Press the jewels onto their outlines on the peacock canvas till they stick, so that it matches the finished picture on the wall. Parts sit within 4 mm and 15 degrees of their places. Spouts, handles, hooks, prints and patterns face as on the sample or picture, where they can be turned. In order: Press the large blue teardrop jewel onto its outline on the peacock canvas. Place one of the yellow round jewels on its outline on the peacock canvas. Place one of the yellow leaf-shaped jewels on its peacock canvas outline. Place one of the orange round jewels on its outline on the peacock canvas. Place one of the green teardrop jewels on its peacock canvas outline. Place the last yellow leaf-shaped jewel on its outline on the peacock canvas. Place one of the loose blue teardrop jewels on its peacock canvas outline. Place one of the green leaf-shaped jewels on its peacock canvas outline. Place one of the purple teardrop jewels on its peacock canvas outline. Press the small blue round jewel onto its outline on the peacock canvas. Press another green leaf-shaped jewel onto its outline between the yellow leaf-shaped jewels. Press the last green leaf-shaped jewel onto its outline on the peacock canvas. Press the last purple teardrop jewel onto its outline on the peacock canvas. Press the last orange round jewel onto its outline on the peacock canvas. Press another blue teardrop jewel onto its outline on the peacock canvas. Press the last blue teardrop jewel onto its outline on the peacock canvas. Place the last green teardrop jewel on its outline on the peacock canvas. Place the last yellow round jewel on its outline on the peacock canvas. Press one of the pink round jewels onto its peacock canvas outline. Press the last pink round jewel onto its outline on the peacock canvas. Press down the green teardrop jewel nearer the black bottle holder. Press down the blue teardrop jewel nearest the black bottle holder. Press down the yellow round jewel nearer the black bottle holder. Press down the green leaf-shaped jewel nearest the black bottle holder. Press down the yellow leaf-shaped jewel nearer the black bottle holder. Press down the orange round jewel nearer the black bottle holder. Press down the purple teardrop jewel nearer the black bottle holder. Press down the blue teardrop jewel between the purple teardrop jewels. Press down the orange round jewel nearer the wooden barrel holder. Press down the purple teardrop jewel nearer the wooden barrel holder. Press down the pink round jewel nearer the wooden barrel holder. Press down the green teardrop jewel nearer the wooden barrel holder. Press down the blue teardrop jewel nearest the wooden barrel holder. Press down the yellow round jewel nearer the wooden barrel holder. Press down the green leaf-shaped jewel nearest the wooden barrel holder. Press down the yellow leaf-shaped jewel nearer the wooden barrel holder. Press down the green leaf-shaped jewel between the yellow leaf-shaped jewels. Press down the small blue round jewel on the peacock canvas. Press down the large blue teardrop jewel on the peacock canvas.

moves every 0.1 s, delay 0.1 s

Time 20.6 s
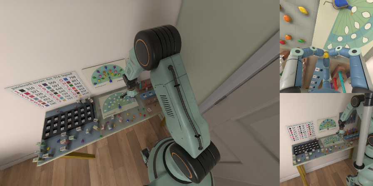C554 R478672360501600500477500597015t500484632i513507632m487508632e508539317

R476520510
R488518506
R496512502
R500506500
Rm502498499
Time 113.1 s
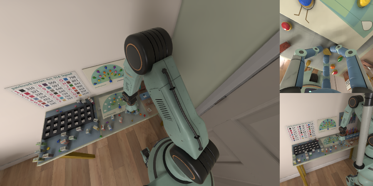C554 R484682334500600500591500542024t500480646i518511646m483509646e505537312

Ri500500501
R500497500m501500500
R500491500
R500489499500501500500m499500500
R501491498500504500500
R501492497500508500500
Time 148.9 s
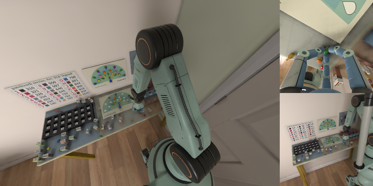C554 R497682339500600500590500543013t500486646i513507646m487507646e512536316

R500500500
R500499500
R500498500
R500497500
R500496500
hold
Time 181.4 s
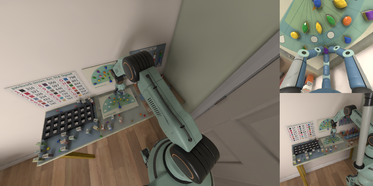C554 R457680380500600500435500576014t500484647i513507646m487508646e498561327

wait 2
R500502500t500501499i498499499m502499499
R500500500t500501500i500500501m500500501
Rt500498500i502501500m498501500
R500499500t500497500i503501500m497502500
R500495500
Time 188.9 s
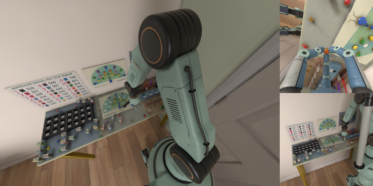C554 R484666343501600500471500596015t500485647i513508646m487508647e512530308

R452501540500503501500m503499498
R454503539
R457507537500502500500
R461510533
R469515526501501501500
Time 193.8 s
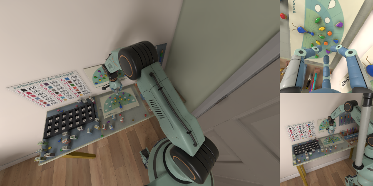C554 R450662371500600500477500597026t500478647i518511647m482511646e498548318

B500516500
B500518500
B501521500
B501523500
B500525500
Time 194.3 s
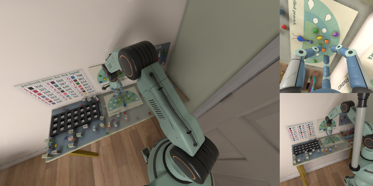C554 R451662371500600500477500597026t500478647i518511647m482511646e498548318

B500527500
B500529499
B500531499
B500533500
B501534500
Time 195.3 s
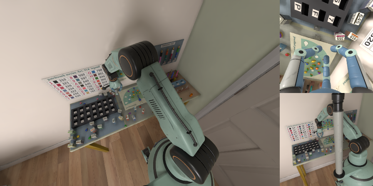C554 R451662371500600500477500597026t500478647i518511647m482511646e498548318

B501539499
B501539499
B500539500
B500539500
B500538500
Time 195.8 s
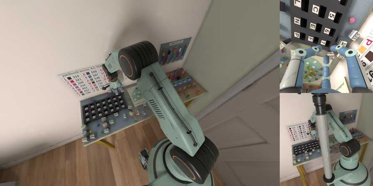C554 R451662371500600500477500597026t500478647i518511647m482511646e498548318

B500538500
B501537500
B501535500
B500534500
B500533499
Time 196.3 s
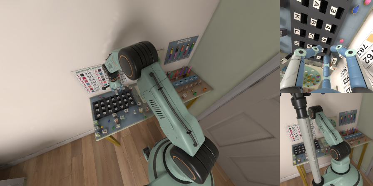C554 R451662371500600500477500597026t500478647i518511647m482511646e500548318

B500532499
B500531500
B501528500
B501526500
B500524500
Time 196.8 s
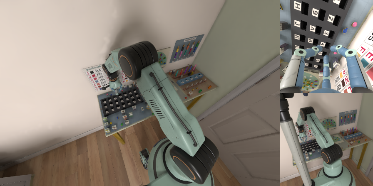C554 R451662371500600500477500597026t500478647i518511647m482511646e498548318

B500521500
B500519500
B500517500
B500514500
B500511500
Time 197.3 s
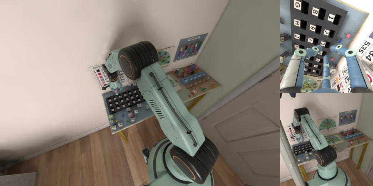C554 R451662371500600500477500597026t500478647i518511647m482511646e499548318

B500509500
B500507500
hold
hold
hold
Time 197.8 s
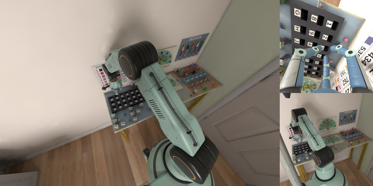C554 R451662371500600500477500597026t500478647i518511647m482511646e498548318

hold
hold
R499498502500504500500t500504500i497498500m502498500
R498497506501510500500t500506498i493496497m507496497
R496498511501519500500t500503500i498499500m502499500
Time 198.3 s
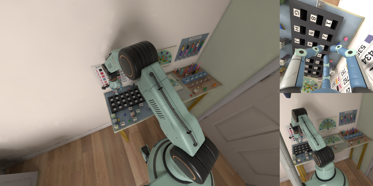C554 R450661372500600500484500599020t500482646i516509646m484509646e498548318

R494499515502528500500t500507497i491494496m509495496
R493504517502533501500t500499501i502501501m498501501
R493510518502532501500
R495519514502524501500
R496524508502515501500
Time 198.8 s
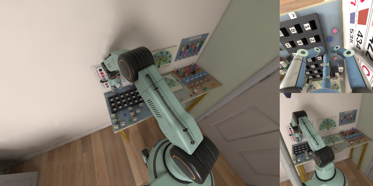C554 R447667381500600504539497592019t500482647i515509646m485509646e496556322

R498520503501507500500m499500501
R499513501
R500507500
R500503500500500501500
hold
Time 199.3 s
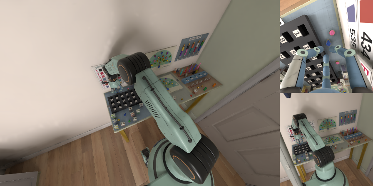C554 R446672381500600504542496591020t500482647i516509646m484509647e494561324

hold
hold
R498499502499502500500
R497500503498503500500
R496506504498503500500
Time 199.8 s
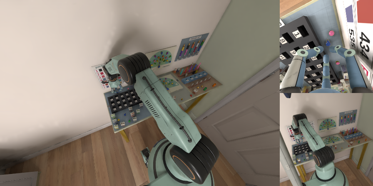C554 R445673382500600502545498589020t500482647i516509646m484509647e494562324

R496513504498503500500
R497518503
R499522502499501500500
R500517501
R500510501i501501501
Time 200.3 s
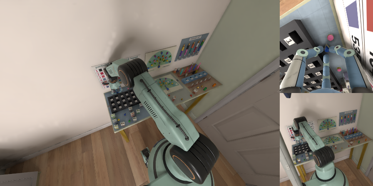C554 R445681383500600500547500588019t500482647i514508646m484509647e492570327

R500505501i502501501
R499503501i502501501
hold
hold
Rt500504500i498499501m504498500
Rt500502499i497499499m504498499
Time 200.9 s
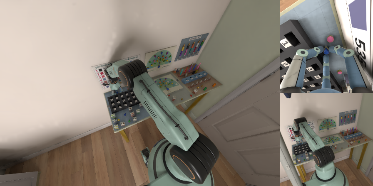C554 R444682383500600501547500588017t500484647i514508647m485508647e492571327

Rt500503499i496498498
Rt500502499i496498498m504498498
R500501500
hold
R500501500
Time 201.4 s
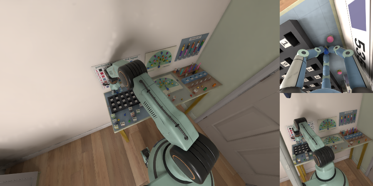C554 R444682383500600500547500588015t500485646i513507646m486508646e492571327

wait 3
R500502500
hold
hold
R500501500
R500500500
R500499500
R500498500
R500496500
R500496500
hold
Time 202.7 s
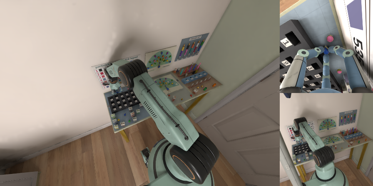C554 R444681383500600500547500588015t500485646i513507646m486508646e492570327

hold
R500500500
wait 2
R500492500
R501483500500499500500
R505473499500495500500
R511467500500489500500
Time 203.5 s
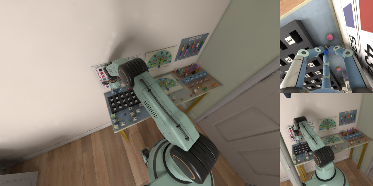C554 R445676383500600500546500589015t500485646i513507646m486507646e494565326

R520471501500479500500
R528480501500470500500
R533490501500465500500
R536497501500463499500
R536500501500462499500t500503499i498498499m502498499
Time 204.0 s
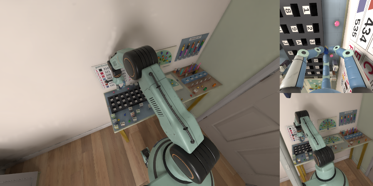C554 R459664384499600501497499600015t500485646i513507646m486507646e503552324

R536500501500461500500
R536500501500461500500
R536500501500461499500
R536500501500461499500
R536500501500462499500
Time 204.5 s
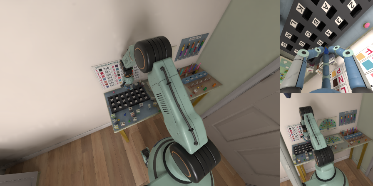C554 R481664385499600500426499567015t500485646i513507646m486507646e513545325

R536500501500461500500
R536500500500461500500
R535500501500462499500
R536500501500461499500
R536500501500461499500
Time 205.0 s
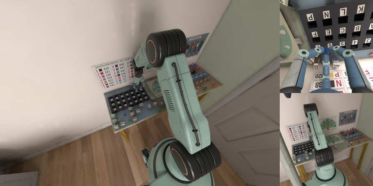C554 R501664386499600500400499499015t500485646i513507646m486507646e522541326

R536500501500462500500
R536500501500462500500
R536501501500461499500
R535502501500461499500
R535504501500462500500
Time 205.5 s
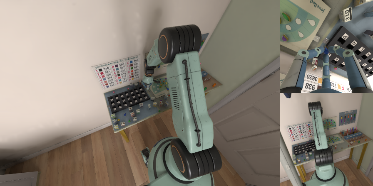C554 R519665386500600500422499438015t500485646i513507646m486507646e532539327

R534508501500464500500
R531513501500467499500
R523517501501474499500
R515520501501482500500
R509518500500490500500
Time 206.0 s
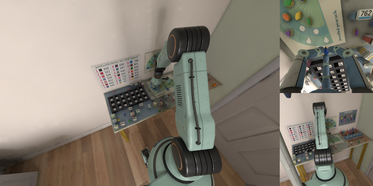C554 R535673387500600500472500404015t500485646i513507646m486507646e538542331

R503512500
R501507500500499500500
hold
hold
hold
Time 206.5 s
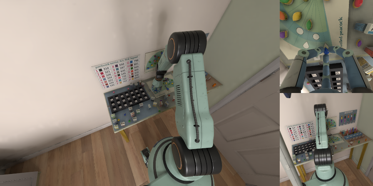C554 R536676387500600500476499403015t500485646i513507646m486507646e539545333

R500502501500497500500
R500504501500495500500
R500508501
R500511500500499500500
R500510500i498499499m503499499
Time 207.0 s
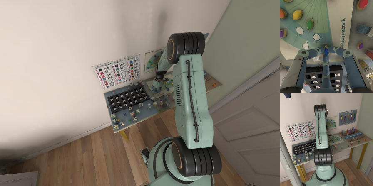C554 R536679387500600499481499402015t500485646i513507646m486507646e539547334

R500506500
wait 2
R500502500t500501500i499499500m502499500
R500500500t500501500i499500500m500500501
Rt500498500i502501500m498501500
R500499500t500498500
R500495500
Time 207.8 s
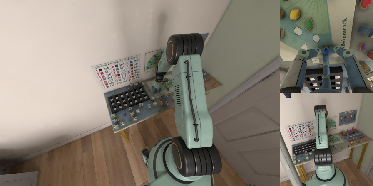C554 R536680387500600499481499402018t500484646i515508646m484508646e539547334

R500491500t500498500i501501500
R500492500i501501500
R500496499i501501500m500501500
Rt500499500
hold
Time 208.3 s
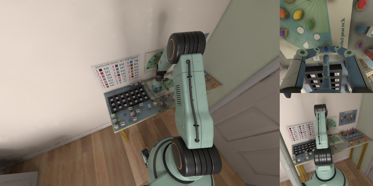C554 R536677387500600499481499402021t500481646i516509646m484509646e539545333

hold
R500492500t500497500i503502500m497502500
R498484499
R492477493501503500500m498501500
R484474485500507500500
R473481476500512500500
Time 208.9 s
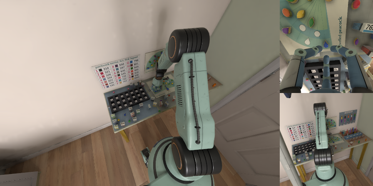C554 R533668384500600500475500403027t500478646i519511646m482511646e537538327

R463491468500516500500
R457497463499518500500
R456499462499519500500
R455500462499519500500
R456500462499519500500
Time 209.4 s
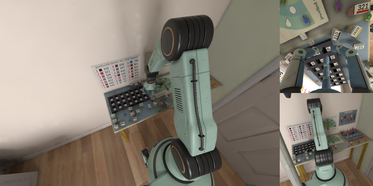C554 R510665364500600500445500417027t500478646i519511646m482511646e526530316

R456501462500520500500
R455500462500520501500
R454500461499520501500
R455500461499519501500
R458502464499518501500
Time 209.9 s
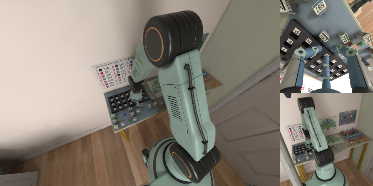C554 R488665344500600500420501440027t500478646i519511646m482511646e514527306

R460504466499518500500
R467508472500515500500
R475511480500511501500
R486511488499506501500
R494509495499503501500
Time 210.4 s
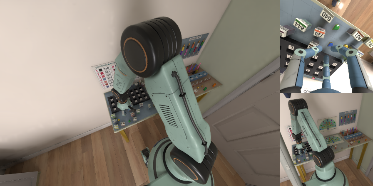C554 R470669328500600500407501463027t500478646i519511646m482511646e504530302

R498506499
hold
R500501500
hold
hold
hold
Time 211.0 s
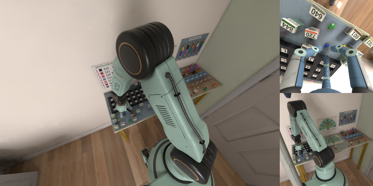C554 R469671328500600500407500464027t500478646i519511646m482511646e503531303

R499506500
R498513499
R497520499
R498524500500499500500
R499518500
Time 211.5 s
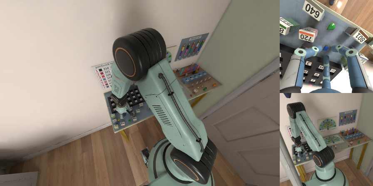C554 R468679327500600500407500464027t500478646i519511646m482511646e498537306

R500511500
R500505500
R500503500
hold
hold
R500502500t500504501i497498501m503498501
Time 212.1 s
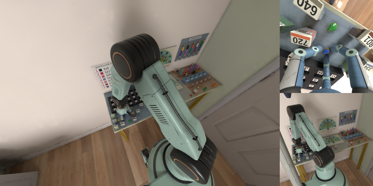C554 R468682328500600500407500463027t500479646i519511646m482511646e497539307

R500501500
Rt500505500i496498500m504498500
Rt500506499i495497499m505497499
Rt500503499i497498499m503498499
Rt500504498i496497498m504497498
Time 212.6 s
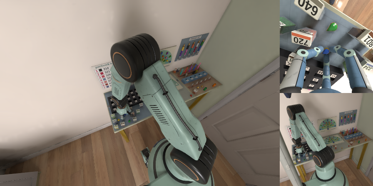C554 R468682328500600500407500463016t500484646i514508646m487508646e497539307

R500502500t500503499i497498499
R500502500
Rm502499499
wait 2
R500501500
R500499500
